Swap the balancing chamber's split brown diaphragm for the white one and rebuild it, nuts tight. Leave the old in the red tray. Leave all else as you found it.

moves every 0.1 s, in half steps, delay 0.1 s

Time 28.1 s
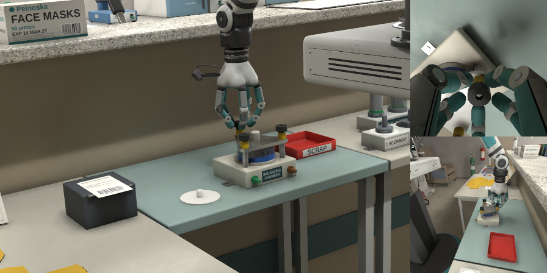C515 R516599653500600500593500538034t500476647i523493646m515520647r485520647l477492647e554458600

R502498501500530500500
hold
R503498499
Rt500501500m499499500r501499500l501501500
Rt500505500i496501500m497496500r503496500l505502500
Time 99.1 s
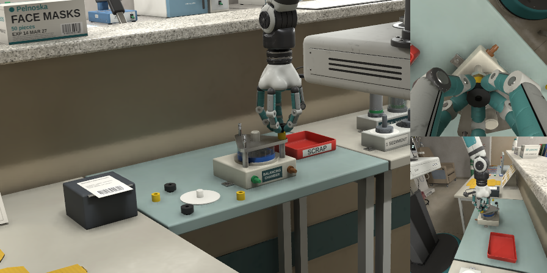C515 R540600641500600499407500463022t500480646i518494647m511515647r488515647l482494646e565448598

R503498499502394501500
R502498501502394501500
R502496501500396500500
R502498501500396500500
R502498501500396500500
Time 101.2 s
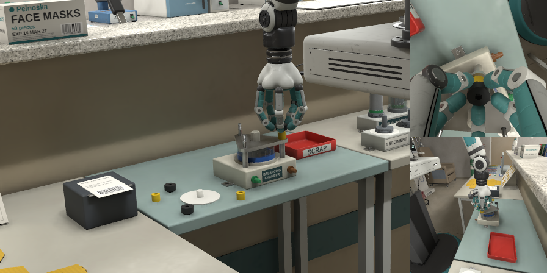C515 R540599641500600500422500438031t500477646i522493646m514519647r486519647l478492646e565448597

R503498499500608500500
R503498499500608500500
R502498501500606500500
R502498501500606500500
R503498499500606500500
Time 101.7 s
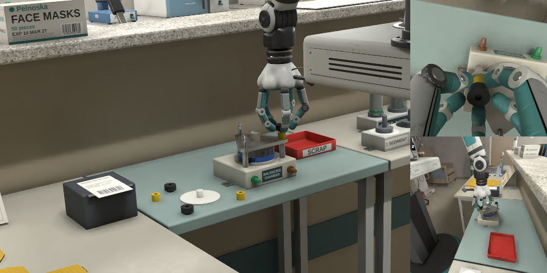C515 R540599641500600500405500530033t500476646i523492646m514520646r486520647l476492647e565448597

R501498498499606502500
R501498498499608502500
R503498499500608500500
R503498499500606500500
R502498501500606500500
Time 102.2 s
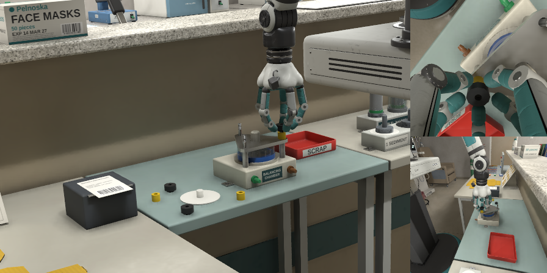C515 R540599641500600500473500596033t500476646i523492646m514520646r486520647l476492647e565448597

R502500501500606500500
R503500499500606500500
R503498499500606500500
R503498499500608500500
R503498499500608500500
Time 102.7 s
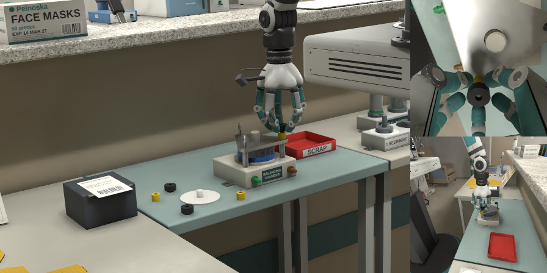C515 R540599641500600500564500577033t500476646i523492646m514520646r486520647l476492647e565448597

R503498499502606501500
R502498501502604501500
R501498498500572500500
R503498499
R503498499500506500500
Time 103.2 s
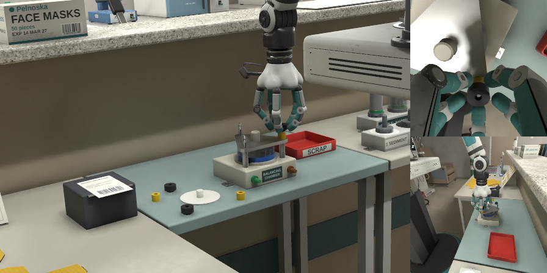C515 R540599641500600500600500498033t500476646i523492646m514520646r486520647l476492647e565448597

hold
hold
R502498501500498500500m500499500r500499500l502501499
R502498501500496500500t500503500i497501500m498497500r503496500l505502499
R503500499500490500500t500504500i496501500m497496500l505502500
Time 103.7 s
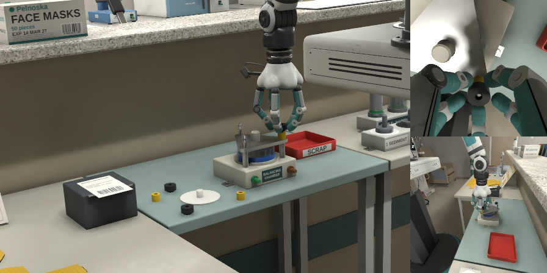C515 R540599641500600500600500496033t500476646i523492646m514520646r486520647l477492647e565448597

R503498499500478500500m497496500r503496500
R503498499500446500500t500504500i496501500m497496500r503496500l504501500
R502498501500414500500t500504500i496502500m497496500r501500500l505502500
R503498499500400500500t500500499i499500499m499499499r502499499l502501499
R503498499499396502500t500503498i495502497m497495497r505495496l506502497
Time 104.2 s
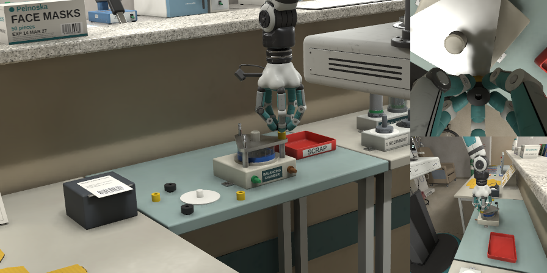C515 R540599641500600500594499534024t500480647i520494647m511516647r487516648l481494647e565448597

R503498499499396502500t500506497i491503495m494491494r508490494l510504494
R502498501500396500500t500508496i488504494m493489493r509489493l512504493
R500496500500396500500
R501496498500396500500
R503496499500396500500
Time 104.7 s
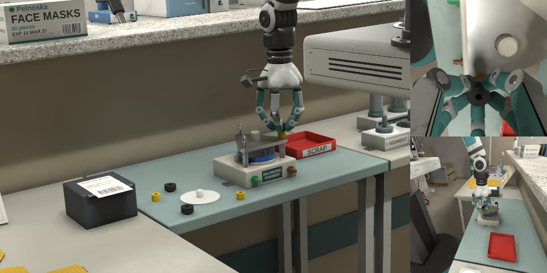C515 R541599641500600500536500593022t500481646i519494646m511515646r488515646l483494646e565448597

R501494498500396500500l511504494
R501494498500396500500
R503494499500396500500
R503494499500396500500
R503494499500396500500
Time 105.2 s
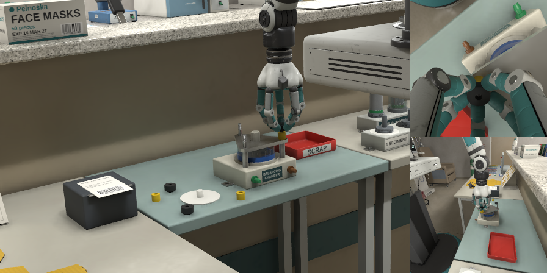C515 R541599641500600500437500578022t500481646i518494646m511515646r488515647l483494646e565448597

R503494499500394500500
R501494498500394500500
R501494498500396500500
R503494499500396500500
R503494499500396500500
